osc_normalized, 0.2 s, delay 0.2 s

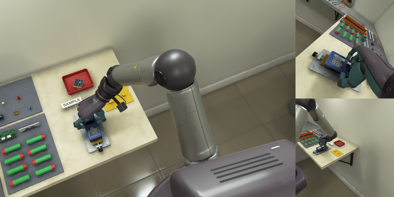R 482 163 30, -13 15 -98, 19 97 13, 27, tips 16 19 107, 16 77 108, 7 45 62, -10 42 56, -22 42 51. Base. Camera -17 304 1089, 39 -31 -87, -58 -81 3

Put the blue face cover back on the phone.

[0.000, 0.017, -0.008, 0.000, 0.000, 0.002, 0.75, 0.000, 0.000, 0.000, 0.000, 0.000, 0.000, 0.000, 0.000, 0.000, 0.000, 0.000, 0.000, 0.000, 0.000, 0.000, 0.000, 0.000, 0.000]
